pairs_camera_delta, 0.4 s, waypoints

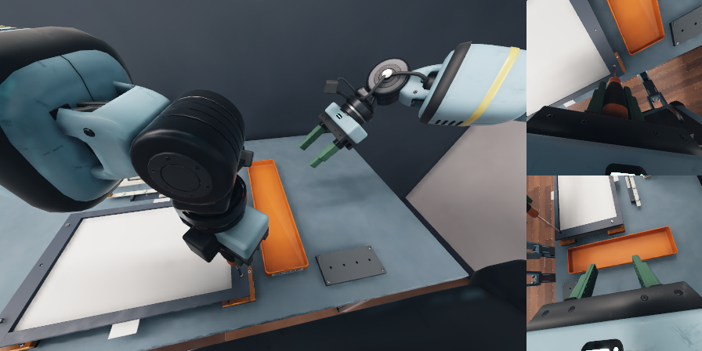R 119 -57 452, -63 62 46, -18 -70 69, 62. L -52 124 289, 0 71 71, 86 36 -36, 29. Base. Head -10 45. Camera 492, 0 -71 -70

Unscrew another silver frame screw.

R: position x=+0 y=+0 z=+0 rotation rx=-0.1 ry=-0.3 rz=+0.1 | L: position x=-2 y=-2 z=+3 rotation rx=+0.1 ry=+39.0 rz=+39.3 grip=-29 | base forward=+0 left=+0 turn_left=+0.0
